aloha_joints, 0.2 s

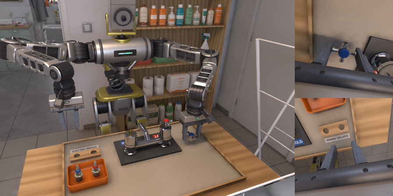R joints 117 61 -117 105 -78 84 -138, 427 -301 995, 0 0 -100, -1 -100 0, 36. L joints 89 34 -102 81 -89 77 -134, 515 179 887, 0 0 -100, -2 -100 0, 55. Torso joints 413. Base. Camera 1138 -274 1437, -84 33 -44, 35 94 2
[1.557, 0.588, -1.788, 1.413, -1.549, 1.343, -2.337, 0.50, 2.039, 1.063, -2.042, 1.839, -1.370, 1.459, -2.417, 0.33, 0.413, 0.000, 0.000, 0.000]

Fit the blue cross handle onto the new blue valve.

[1.653, 0.576, -1.781, 1.436, -1.481, 1.416, -2.314, 0.41, 2.039, 1.064, -2.043, 1.839, -1.370, 1.459, -2.417, 0.33, 0.413, 0.000, 0.000, 0.000]
